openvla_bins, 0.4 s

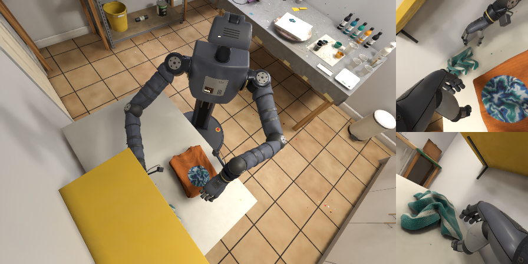R -245 378 865, 0 85 52, 24 51 -83, 54, tips 14 12 125, 21 81 126, 4 82 125, -12 83 122, -28 85 109. L 47 272 867, -13 45 89, 74 -55 39, 42, tips 15 -18 124, 21 -75 125, 4 -75 125, -13 -75 122, -28 -78 109. Base. Camera 1040, 13 -44 -89

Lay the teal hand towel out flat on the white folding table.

133 142 132 117 125 114 144 128 128 128 128 128 128 128 128 128 128 128 128 128 128 128 128 128 128 128 128 128 111 128 128 128 128 128 128 128 128 128 128 128 128 128 128 128 128 128 128
